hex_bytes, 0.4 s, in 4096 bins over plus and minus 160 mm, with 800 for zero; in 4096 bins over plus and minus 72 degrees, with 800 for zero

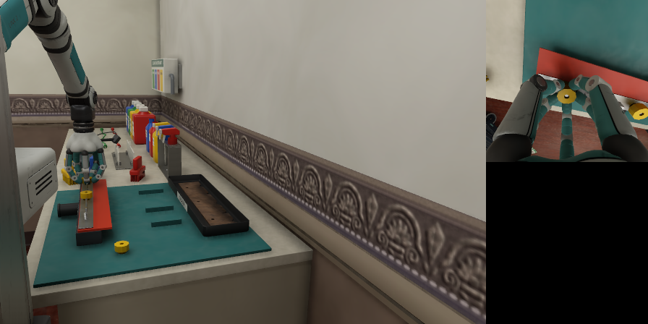R -478 340 1141, 0 100 -1, -27 -1 -96, 25, tips 0 -20 146, 19 -7 146, 12 16 146, -13 17 146, -20 -6 146. Camera 411, 1 23 97, 100 -3 0

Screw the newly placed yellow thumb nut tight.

8018017FF80A7FACE4F188008667B579182F7887B67A178984B794789887819782
